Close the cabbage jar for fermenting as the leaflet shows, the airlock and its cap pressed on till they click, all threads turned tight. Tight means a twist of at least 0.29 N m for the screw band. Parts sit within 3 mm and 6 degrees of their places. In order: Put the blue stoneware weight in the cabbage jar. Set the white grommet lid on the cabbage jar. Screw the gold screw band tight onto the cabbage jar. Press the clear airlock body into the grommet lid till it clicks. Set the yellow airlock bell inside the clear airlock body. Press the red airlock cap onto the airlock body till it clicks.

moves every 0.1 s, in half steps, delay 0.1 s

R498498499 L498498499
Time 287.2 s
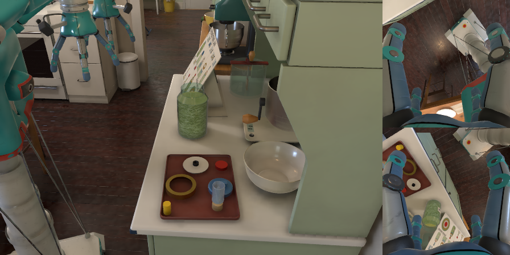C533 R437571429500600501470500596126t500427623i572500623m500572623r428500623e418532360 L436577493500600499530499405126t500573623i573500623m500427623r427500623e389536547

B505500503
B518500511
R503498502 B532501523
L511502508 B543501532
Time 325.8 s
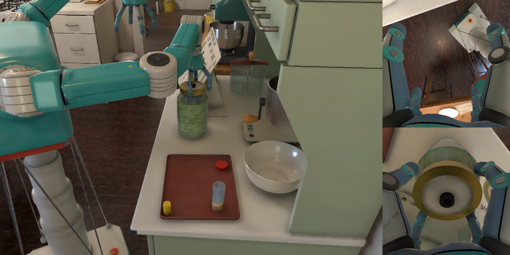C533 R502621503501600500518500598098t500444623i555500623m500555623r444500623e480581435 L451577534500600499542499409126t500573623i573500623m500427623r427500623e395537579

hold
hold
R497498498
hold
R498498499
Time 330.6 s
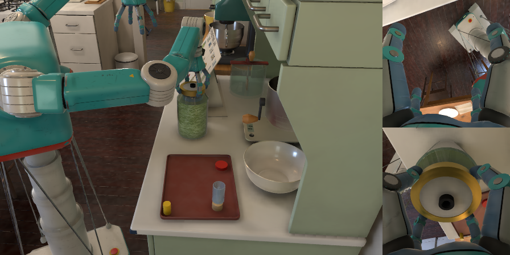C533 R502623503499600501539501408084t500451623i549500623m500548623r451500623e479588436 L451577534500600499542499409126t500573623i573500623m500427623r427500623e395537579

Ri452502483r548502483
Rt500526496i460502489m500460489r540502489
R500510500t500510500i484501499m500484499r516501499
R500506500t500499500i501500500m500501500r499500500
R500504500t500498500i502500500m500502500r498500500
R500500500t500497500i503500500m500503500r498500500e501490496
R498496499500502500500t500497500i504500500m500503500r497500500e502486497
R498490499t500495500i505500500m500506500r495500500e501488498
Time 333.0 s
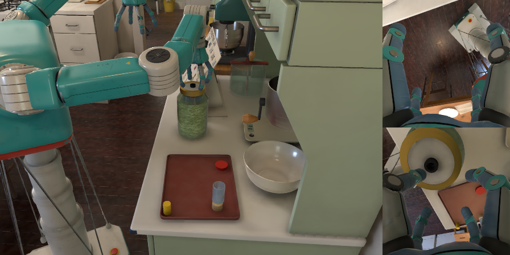C533 R505613487499600501539501408070t500457623i539500623m500540623r460500623e482574420 L451577534500600499542499409126t500573623i573500623m500427623r427500623e395536580

R514518400t500509500i489500500m500489500r511500500
R514516403500498500500t500512500i495500500m500495500r505500500
R515518401t500512500i496500500m500495500r504500500
R515518401500496500500t500506499i488500497m500487497r512500497
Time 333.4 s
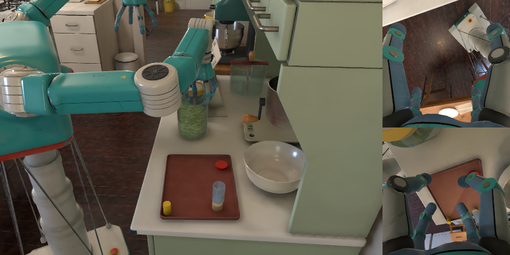C533 R509617465499600501541501409049t500468623i530500623m500531623r469500623e482577399 L451577534500600499542499409126t500573623i573500623m500427623r427500623e395536579

R515520401t500502500i499500500m500498500r502500500
R514520400499498502500t500507498i490500497m500490497r509500497
R515520401499496502500t500501500i504500501m500504501r496500501
R515520401t500500501i504500501m500504501e469496429
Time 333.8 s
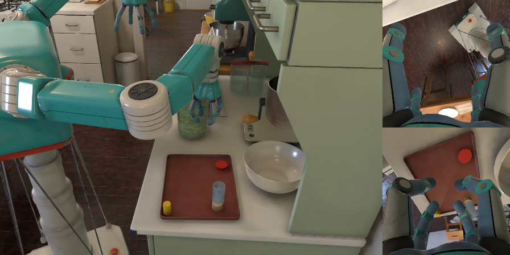C533 R512622446499600501543501410036t500473622i523500621m500523622r476500621e478578385 L451577534500600499542499409126t500573623i573500623m500427623r427500623e395536579

R515520401498498499500r495500502e465490432
R514520400498498499500
R514522403500496500500
R516526404
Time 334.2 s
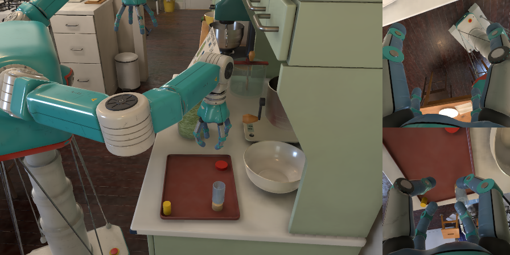C533 R517628422499600500545500411043t500472623i528500623m500528623r472500623e469577367 L451577534500600499542499409126t500573623i573500623m500427623r427500623e395536579

R514530413500498500500
R511532425
R508532447498498499500
R503528471
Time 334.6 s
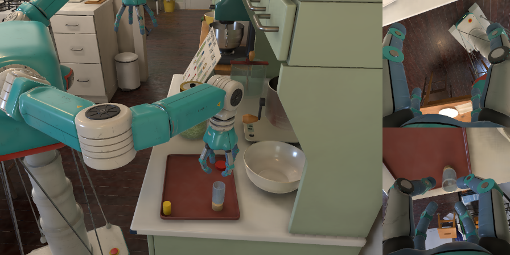C533 R520635405500600500547500412043t500472623i528500623m500528623r471500623e463577360 L451577534500600499542499409126t500573623i573500623m500427623r427500623e395536579

R501516488
hold
R498498499
hold
R498500499
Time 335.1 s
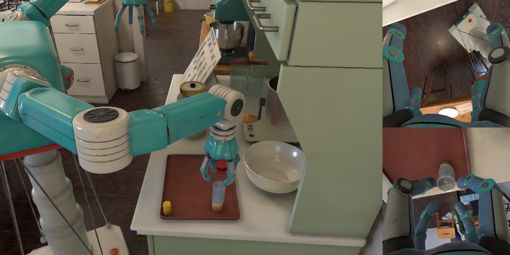C533 R520638404500600499547500412043t500472623i528500623m500528623r471500623e463578359 L451577534500600499542499409126t500573623i573500623m500427623r427500623e395536579

R498516499
R497534500
R499550502
R500558500
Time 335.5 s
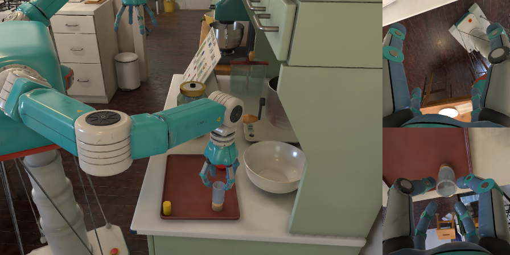C533 R520645404500600499547500412043t500472623i528500623m500528623r471500623e464581360 L451577534500600499542499409126t500573623i573500623m500427623r427500623e395536579

R500546500
R497532500
R497514500
R498502499
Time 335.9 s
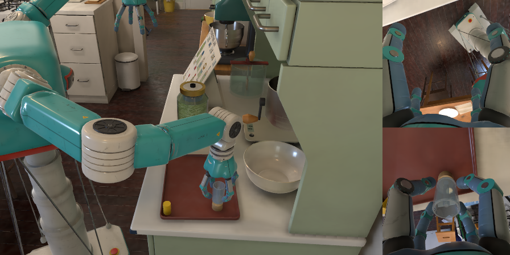C533 R520653404500600499547500412043t500472623i528500623m500528623r471500623e464584360 L451577534500600499542499409126t500573623i573500623m500427623r427500623e395536579

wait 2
Rt500506500i496500500m500495500r505500500
hold
Rt500506500i496500500m500495500r505500500
Rt500506500i496500500m500495500r505500500
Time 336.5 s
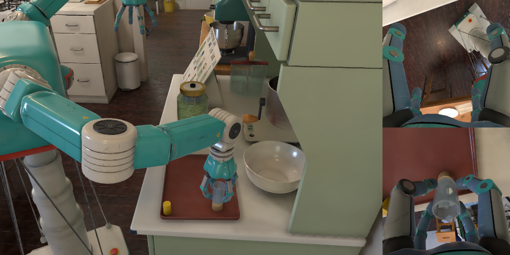C533 R520653404500600499547500412035t500477623i525500623m500525623r475500623e464585360 L451577534500600499542499409126t500573623i573500623m500427623r427500623e395536579

Rt500506500i496500500m500495500r505500500
Rt500500499i496500500m500499500r505500500
R498498499i495500500r500500499
Rt500509496i491500496m500488495r510500495
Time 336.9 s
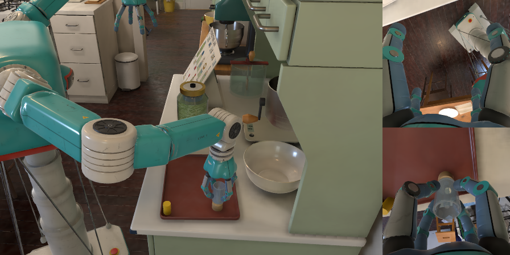C533 R520653404500600499547499412032t500478624i523500623m500524624r478500624e464585360 L451577534500600499542499409126t500573623i573500623m500427623r427500623e395536579

Rt500522490i476500486m500472485r526500485
Rt500530482i464500473m500461472r538500473
Rt500530479i462500470m500459468r540500469
Rt500530480i463500472r539500470
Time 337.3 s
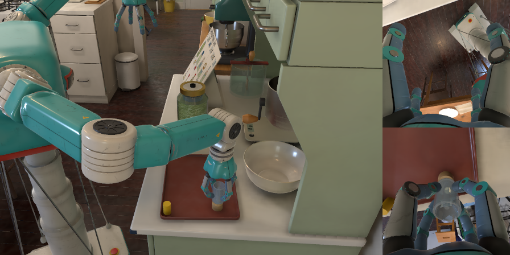C533 R520653404500600499547500412026t500481623i520500622m500521623r480500622e464585360 L451577534500600499542499409126t500573623i573500623m500427623r427500623e395536579

Rm500460469
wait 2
R498476499
R499452502
R497428508501498498500
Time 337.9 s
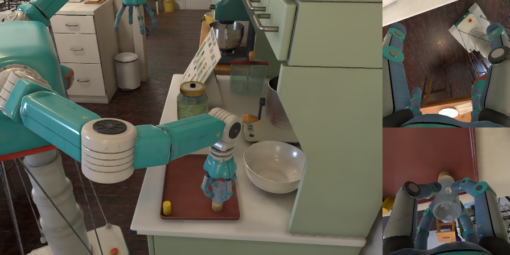C533 R520650404500600499547500412026t500482623i520500622m500521623r480500622e464583360 L451577534500600499542499409126t500573623i573500623m500427623r427500623e395536579

R495416518500496500500
R491422545500496500500
R486434573500496500500
R483442588500494500500
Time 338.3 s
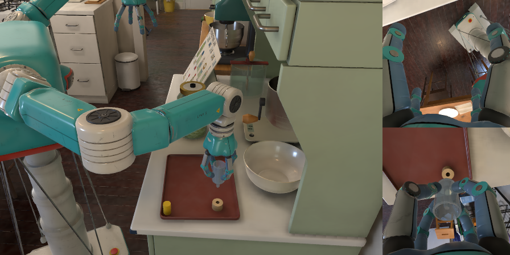C533 R519634411500600500549500413026t500482623i520500622m500521623r480500622e466578363 L451577534500600499542500409126t500573623i573500623m500427623r427500623e395536579

R483448591500494500500
R483452591502494501500
R482454592502494501500
R482454592500494500500
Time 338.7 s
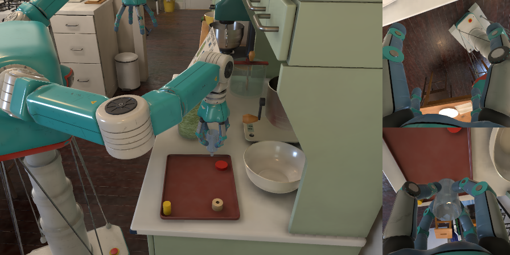C533 R515623432500600500553500415026t500482623i520500622m500521623r480500622e474578375 L451577534500600499542500409126t500573623i573500623m500427623r427500623e395536579

R482454592500494500500
R482454592501494498500e527484570
R482454592501494498500e523478575
R480456591500494500500e518470576
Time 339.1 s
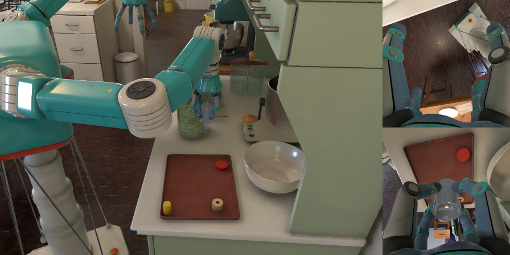C533 R512614450500600500557500418026t500482623i520500622m500521623r480500622e479576386 L451577534500600499542499409126t500573623i573500623m500427623r427500623e395536579

R481456594500494500500e513464582
R482458592501494498500t500530479i464501473r538501471e509468585
R480462596501494498500e503466587
R481468597500496500500e494462589
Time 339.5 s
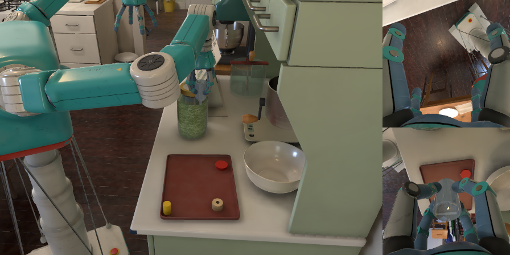C533 R507604473500600500561500421026t500482622i520500622m500521623r480500622e482567410 L451577534500600499542500409126t500573623i573500623m500427623r427500623e395536579

R481472597500496500500
R482480592501494498500
R482490585
R486496566501496498500i464501473r538501471
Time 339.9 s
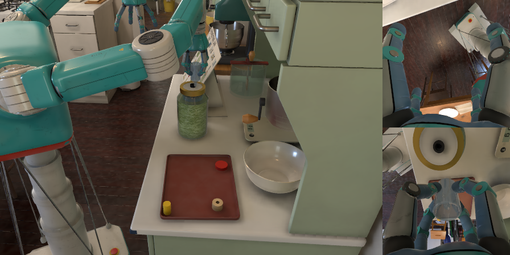C533 R503600494500600500564500423026t500482622i520500622m500521623r480500622e479563430 L451577534500600499542499409126t500573623i573500623m500427623r427500623e395536579

R491498545501496498500i464501473r538501471
R494498523i464501473r538501471
Ri464501473r538501471
Ri464502473r538501471
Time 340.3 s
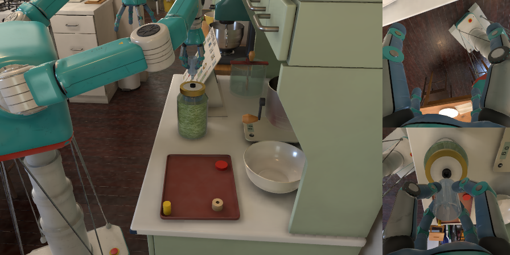C533 R501600503500600500565500424026t500482622i520500622m500521623r480500622e477563436 L451577534500600499542499409126t500573623i573500623m500427623r427500623e395536579

Ri464502474r538502472
R498500499i464502474r538502472
R498508499i464502474r538502472
R499518502i464502473r538502471
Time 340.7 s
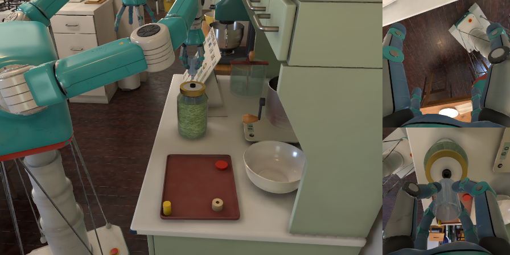C533 R501601503501600501565500424026t500482622i520500622m500521623r480500622e477564436 L451577534500600499542499409126t500573623i573500623m500427623r427500623e395536579

R499524502i464502473r538502471
R497524500i464502474r538502472
R498522499i464502474r538502472
R498520499i464502474r538502472
